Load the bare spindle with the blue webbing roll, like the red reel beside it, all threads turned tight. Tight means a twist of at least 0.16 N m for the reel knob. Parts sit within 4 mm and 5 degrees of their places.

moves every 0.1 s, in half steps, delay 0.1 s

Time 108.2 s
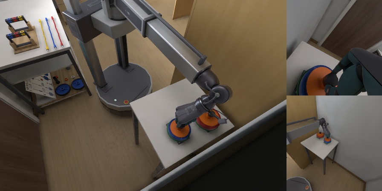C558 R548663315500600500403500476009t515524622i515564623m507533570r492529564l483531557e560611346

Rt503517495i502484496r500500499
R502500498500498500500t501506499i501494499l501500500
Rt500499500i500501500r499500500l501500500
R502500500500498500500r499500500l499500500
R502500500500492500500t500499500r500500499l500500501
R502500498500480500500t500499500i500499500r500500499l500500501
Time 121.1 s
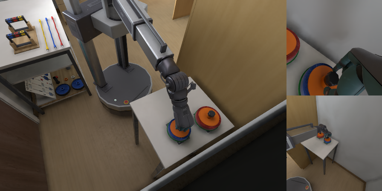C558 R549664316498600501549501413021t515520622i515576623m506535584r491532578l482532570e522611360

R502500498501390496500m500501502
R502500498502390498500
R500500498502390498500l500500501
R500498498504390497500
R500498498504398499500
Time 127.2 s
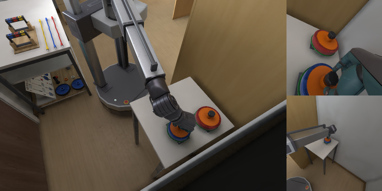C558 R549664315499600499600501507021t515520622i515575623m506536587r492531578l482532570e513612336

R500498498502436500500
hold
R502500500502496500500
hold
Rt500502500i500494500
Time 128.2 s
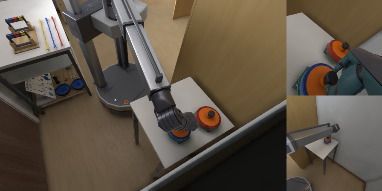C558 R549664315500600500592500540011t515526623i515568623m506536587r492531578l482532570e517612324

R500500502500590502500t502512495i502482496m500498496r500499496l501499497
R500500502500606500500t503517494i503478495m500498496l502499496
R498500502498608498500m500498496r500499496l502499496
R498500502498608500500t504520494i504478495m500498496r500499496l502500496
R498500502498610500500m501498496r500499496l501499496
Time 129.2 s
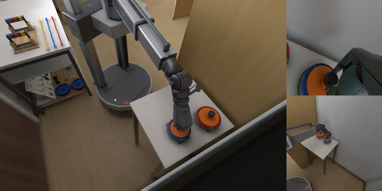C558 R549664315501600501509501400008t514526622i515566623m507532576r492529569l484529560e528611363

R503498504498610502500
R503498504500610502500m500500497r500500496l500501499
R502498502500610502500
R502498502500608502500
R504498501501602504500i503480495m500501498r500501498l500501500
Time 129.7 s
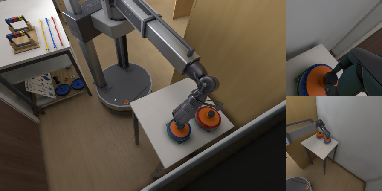C558 R548665316502600500419501441008t515526622i516565623m507532572r492528565l483531557e551612357

R504498499501564504500
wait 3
Rt502510497i501490498
Rt499500500i499500500r500499500
Rt500499500i500501500r500499500
R502498500500498500500r500500499
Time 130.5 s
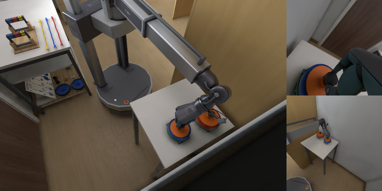C558 R548664316500600500403500475010t514525622i515567623m507532570r492529565l483531557e560612346

R502498500500492500500t501499500i501500500r500501500
R502498500500480500500i500501500
R502500500500446500500t501495500i500504500m500500501
R500500500502412500500t500494500i499509500m500502505r499501504l500500502
R500500500500396500500t500496500i499509500m500502510r499501506l500500505
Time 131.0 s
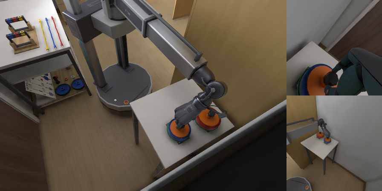C558 R549664316500600500415500448015t515522622i516571623m507533571r493529565l483531557e557612351

R500500500500392500500i499505500m500501506l499500510
R500500500500390500500i500500499m499502509l500500506
R498502500500390498500i500498500m499502507r500501503l500500503
R500502500500390498500m500501506r500501503l500500505
R500500498500392498500t501501500m500501504l500501506
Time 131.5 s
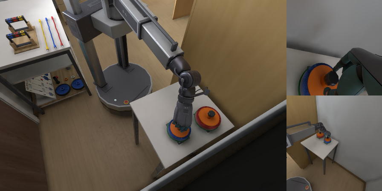C558 R549664316499600501500501400022t514519622i515576623m506536584r492531573l482531565e536612364

R498500498500392498500r499501503l500501504
R498500498502390498500l500501502
R500500498501390496500r500500502l500501502
R502500498501392496500l501501501
R502500498502392498500
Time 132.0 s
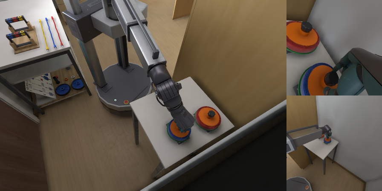C558 R549664316499600500585501448021t515520622i515575623m506536586r491532577l481532570e516612352

R502500498502390498500
R500500498504390497500
R500500498504398499500
R502498498504436499500
R502498498502476500500
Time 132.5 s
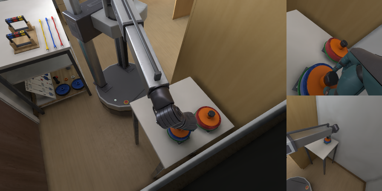C558 R549664315500600499592500540021t515520622i515575623m506536586r492532578l482532570e516612326

hold
hold
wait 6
Ri500496500
R500500500500502500500t500504500i501490499
R500500500500508500500t500508500i501489499
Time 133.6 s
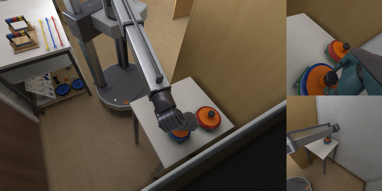C558 R549664315500600500590500544021t515520622i515575623m506536586r492532578l482532570e517612323

R500500500500520500500t500510500
R500500500500556500500t500511500i500501500
R500500502500590500500t500503499i500496500
R500500502500604500500t502509496i501488498m500499496r500499496l501499497
R500502502498608500500t504515494i503479495m500498496l501499496
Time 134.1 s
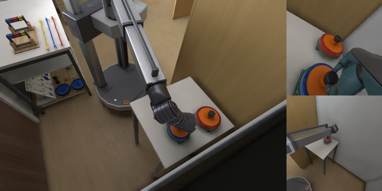C558 R549664315500600500600500505011t513527623i516569623m506536586r492532578l482532570e513612333

R500502502498610500500t504516494m500498496r500499496l502499496
R500500502498610500500t504519494i502479495m500498496r500499496l502500496
R500500502498608500500i502479495m500498496r500499496l502500496
R500500502498608502500m500499496r500499496l501499496
R500500502498610502500t504518494m500499496r500499496l501499496
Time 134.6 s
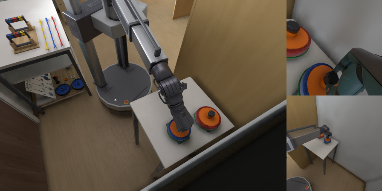C558 R549664315500600501556501417008t514527621i515567623m506533580r492530573l483531564e519612358

R502500502496610503500m500499496r500499496l500499496
R502500502496610503500m500499496r500499496
R502498502498610502500m501499496r500499496l500500498
R502498500500610502500m501499496r500500496
R502498500500608502500
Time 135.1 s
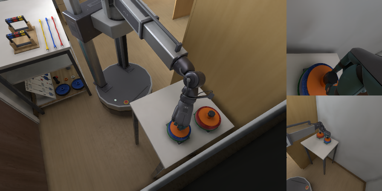C558 R548665316501600500459501409007t515527622i516567623m507532574r492529567l483530558e542612363

R500498500501608504500t504519494m500500497r500500497l500501499
R502498500501602504500
R502498500500564502500
R502498500500524502500
hold
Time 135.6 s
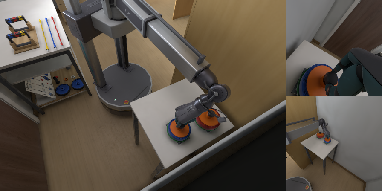C558 R548665316501600499404500474008t514527622i516566623m507532571r492528564l483531556e559612347

hold
Rt503515496i502485497
R500498498502498500500t501505499i500495499
Rt500499500i500501500r500500501
R502498500500498500500r500500501
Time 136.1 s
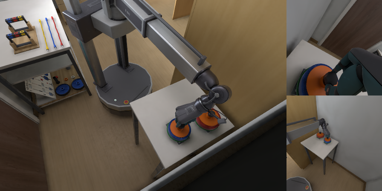C558 R548665316500600500403500475009t515525622i515566623m507532570r492528564l483531556e560612346

R502498500500492500500i500501500r500500499
R500500500500480500500t500499500i500501500r500500499
R500500500500446500500t500497500i500502500
R500500500500412500500t500493500i500508500m500500503r500500503l500499504
R500500500500396500500i500509500m500501507r500499505l499500505
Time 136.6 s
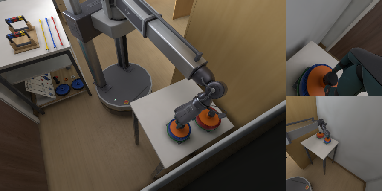C558 R549664316500600501415500448013t514523622i515570623m507532570r492528565l483531557e557612351

R500500500500392500500t501497500i500506500m499501509r499502509l500501510
R500500500500390498500i500501500m499503510r499502507l500501508
R500502500500390498500t500501500r499502506l500501505
R500502500500392498500t500501500m500503506l500501502
R500500500500392498500m500501503r500501503l500501502
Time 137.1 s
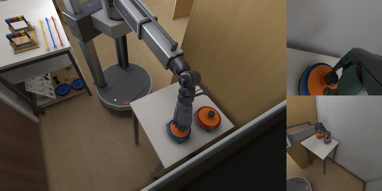C558 R549665316499600501500501400022t515519622i515576623m506535583r491530575l482532567e536612364

R500500498500392498500m500501503l500501502
R500500498499390496500l500501502
R500500498501390496500l500500503
R500500498502392498500
R502500498502390498500l500500501
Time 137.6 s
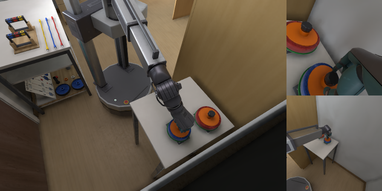C558 R549664316499600500585501448022t515519622i515576623m506536586r492531578l482532570e516612352

R502500498504390497500l500500501
R500500498504390499500
R500500498504398499500
R502498498504436497500
hold
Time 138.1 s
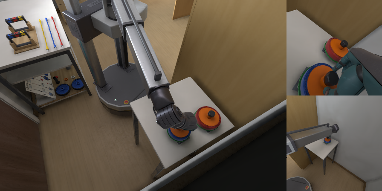C558 R549664315500600499592500540022t515519622i515576623m506536586r492531578l482532571e516612326

hold
hold
Rt500502500i500492500
R500500500500502502500t500505500i500489499
R500500500500508502500t500508500i500490499
R502500500500520500500t500510500i500498500
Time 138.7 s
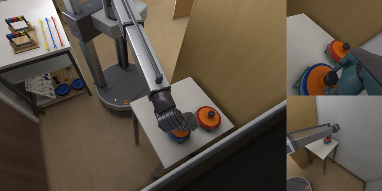C558 R549664315500600500590500543017t515521622i515570623m506536586r492531578l482532571e517612323

R500500500500554500500t500506500
R500500500498590500500t501505498i501492499m500500499r500500498l501500499
R500502502498606500500t502511496i502483497m500498496r500499496l501499496
R500500502498608500500t503516494i503478495l502499496
R498500502498608500500i503480495m500498496r500499496l502499496
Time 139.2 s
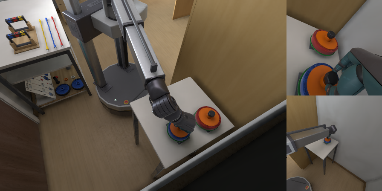C558 R549665315499600501599501485010t514526622i515568623m506536585r492531577l482532569e513612339

R498500502498610500500t504520493i503478494m500498496r500499496l502500496
R500500502498610500500t504519494m500499496r500499496l501499496
R500500502496608501500m500499496r500499496l501499496
R500498502496608501500m500499496r500499496l501499496
R500498502498610502500m500499496r500499496
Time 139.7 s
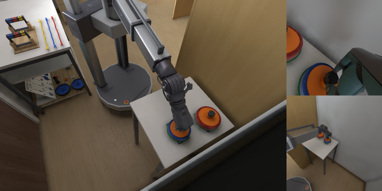C558 R549665315500600501539501408008t514527622i515567623m507533579r492529572l484530562e523612361

R502498502498610502500m500499496r500499496l500500498
R502498502498610502500m500499496r500499496
R500498502498610502500
R500498500498610502500m500500497r500500497l500501499
R502498500500610502500
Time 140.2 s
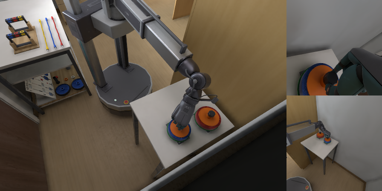C558 R548665316501600500441501419007t515527622i515567623m507532573r492528567l483530559e547612361

R502498500502602502500
R502498500503564504500t504520493m500501498r500500497l501501499
hold
R500496500500504502500
Rt504517495i503481496r500501498
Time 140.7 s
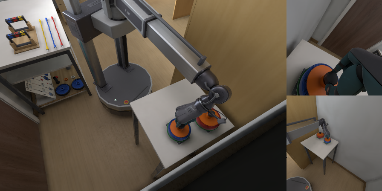C558 R549665316500600500403500475008t515527622i515566623m507533570r492528565l483531556e560613346

Rt503511497i502488498
Rt502509498i501490498
Rt502511497i501489498
R502498498t501506499i500494499r500500499
Rt500501500i501500500r500499500
R500498500500498500500t501500500r500499500
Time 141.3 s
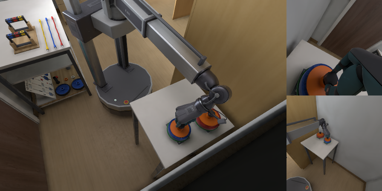C558 R548665316500600500403500476010t515525622i515567623m507533570r493529564l484531556e560613346

Rt501500500i501500500r499500500
R500500500500496500500t501499499i500501500r500501500
R502500498500490500500
R502500498500464500500t500495499i499505500m500500501l500500501
R500500500500426500500t500494500i499507500m500502505r499500503l499500502
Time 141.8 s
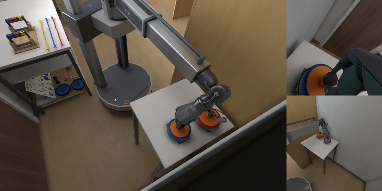C558 R549665315500600500405500468012t515524622i516569623m507533570r493529565l484531556e560612347

R500500502500400500500t500496500m500501510r499499506l499500507
R500500500500392500500m500502512r499501509l499500510
R500500500500392500500l500500506
R500502500500392498500m500502504l500501507
R500502500500390498500m499501503r500501503l500501506
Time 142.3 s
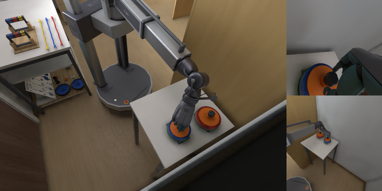C558 R549665316499600501469501405021t515519622i515576623m507535583r492530574l482531565e543612362

R498500500500390498500t500501500m499501503r500501503l500500504
R498500500500392498500l500501502
R500500498500392498500m500501502r500501501l500501502
R500502498502390498500
R500500498502390498500
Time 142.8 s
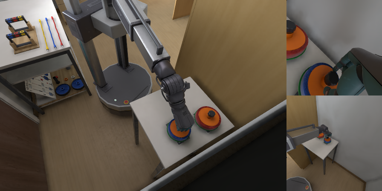C558 R549665316498600500565501424021t515520622i515576623m506536586r492531578l482532570e520612359

R500500498501390496500
R502500498504390497500
R502500498504390497500
R500500498504392497500
R502498498502416500500
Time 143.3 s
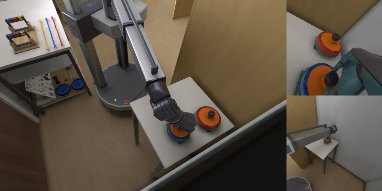C558 R549665316500600499599500517021t515520622i515576623m506536586r492531578l482532570e514612333

R502498498502458500500
hold
hold
hold
Rt500503500i500496500
Rt500506500i500493500
